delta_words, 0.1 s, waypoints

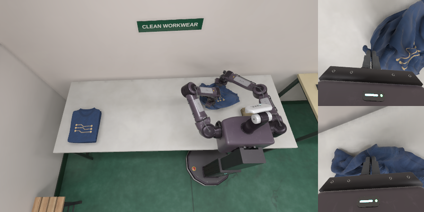R 542 1475 954, -5 95 31, 98 10 -17, 4. L 408 1439 701, 3 100 9, 56 -9 82, 3. Base. Camera 1554, -4 90 44, 100 4 0

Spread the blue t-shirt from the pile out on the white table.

R right 17 up 43 near 9 tipnear 4 cw 8 tipleft 4 open 1 L left 29 up 27 near 7 tipaway 3 cw 10 tipright 1 open 1 B500500500
